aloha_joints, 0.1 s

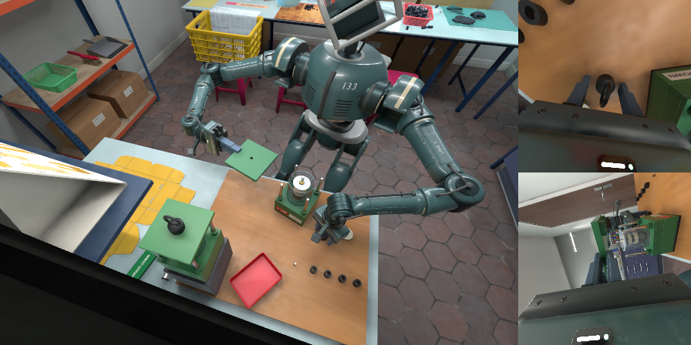R joints 70 57 -74 92 -11 58 -2, 478 -121 248, -4 100 -1, 0 -1 -100, 9. L joints 81 50 -92 103 82 -83 -147, 454 232 35, -1 1 -100, -34 -94 -1, 52. Torso joints 345. Base. Camera 823 243 816, -46 -37 -81, -61 79 -1
[1.410, 0.876, -1.606, 1.790, 1.432, -1.453, -2.564, 0.47, 1.214, 0.996, -1.300, 1.608, -0.185, 1.021, -0.027, 0.08, 0.345, 0.000, 0.000, 0.000]

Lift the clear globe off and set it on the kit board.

[1.461, 0.887, -1.570, 1.811, 1.479, -1.518, -2.561, 0.47, 1.212, 0.996, -1.298, 1.608, -0.182, 1.020, -0.029, 0.00, 0.345, 0.000, 0.000, 0.000]
